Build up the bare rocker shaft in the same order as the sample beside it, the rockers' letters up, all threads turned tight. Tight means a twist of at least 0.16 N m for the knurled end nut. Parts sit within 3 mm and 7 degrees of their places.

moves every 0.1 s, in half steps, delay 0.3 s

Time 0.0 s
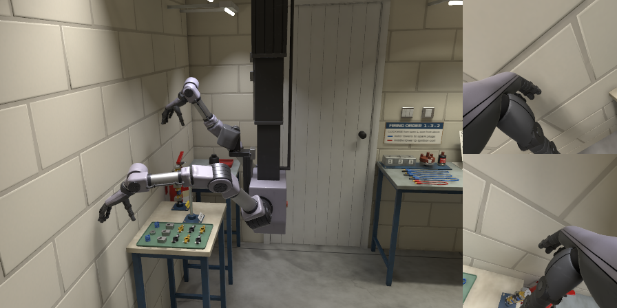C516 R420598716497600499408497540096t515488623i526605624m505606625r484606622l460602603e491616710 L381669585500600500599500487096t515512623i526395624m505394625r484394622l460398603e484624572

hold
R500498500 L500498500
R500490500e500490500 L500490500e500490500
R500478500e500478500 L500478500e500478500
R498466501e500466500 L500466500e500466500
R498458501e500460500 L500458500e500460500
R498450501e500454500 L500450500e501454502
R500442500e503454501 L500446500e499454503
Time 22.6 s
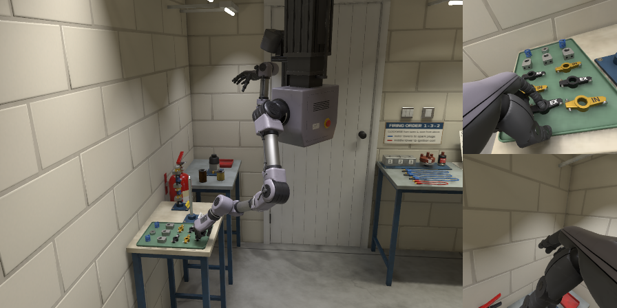C516 R509560797433574500458462582096t515488623i526605624m505606625r484606622l460602603e547610750 L459725648501595531599494514016t515475624i522431625m505457574r489460567l473462560e540646588

hold
hold
hold
L485502494506498500500t500504500i500496500
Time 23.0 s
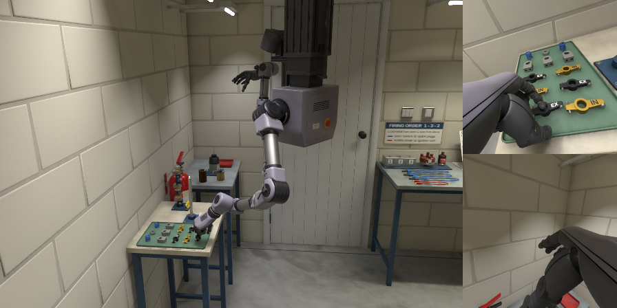C516 R509560797433574500458462582096t515488623i526605624m505606625r484606622l460602603e547610750 L459722648501595531599494514016t515475624i522431625m505457574r489460567l473462560e539644586

L473506488515494499500t501508500i501493500
L466506486517492501500t501510500i501490500
L473506488515494499500
L484504495t500504500
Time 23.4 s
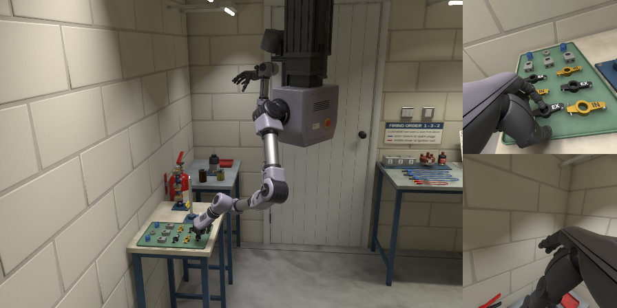C516 R509560797433574500458462582096t515488623i526605624m505606625r484606622l460602603e547610750 L457722648501594534599493515019t515477624i523430625m505457574r489460567l473462560e538644585

hold
hold
hold
L500516506t500497500i500501500
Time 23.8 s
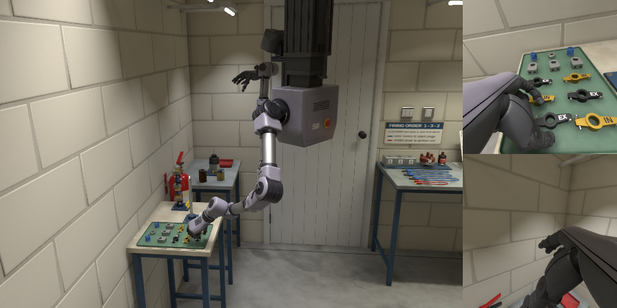C516 R509560797433574500458462582096t515488623i526605624m505606625r484606622l460602603e547610750 L452723646500591542598492518031t515486624i523421625m505457574r489460567l473462560e533642583

L502530512t500494500i500505500
L502526512t500490500i499508500
L499512504t500489500i499510500
L498504501t500490500i499511500
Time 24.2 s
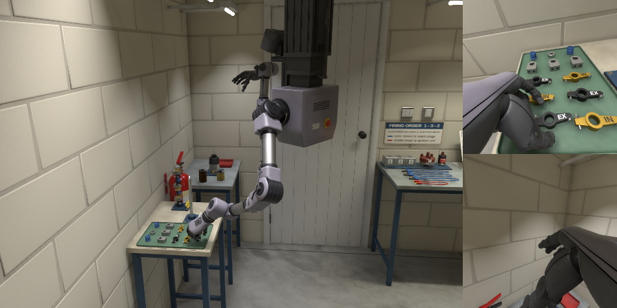C516 R509560797433574500458462582096t515488623i526605624m505606625r484606622l460602603e547610750 L452725647500591542598492518030t515485624i523421625m505457574r489460567l473462560e533643584

Lt500499500i500502500r500500499
Lt500494498i499507498m500500498r500500498l500500498
Lt501487496i499512496m500500497r500500497
Lt501483495i499516495m500500497r500500497l500500497
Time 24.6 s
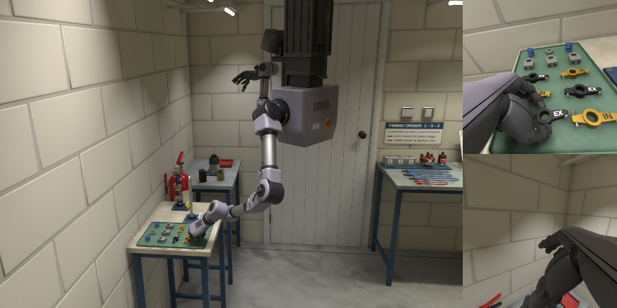C516 R509560797433574500458462582096t515488623i526605624m505606625r484606622l460602603e547610750 L453728648500591542598492518013t515473624i522433625m505457574r489460566l473462560e535646587

L500498500t502485496m500500497r500500497
L500484500m500500497r500500497l500500498
L500468500m500500497r500500497l500500498
L500458500m500500497r500500497l500500498
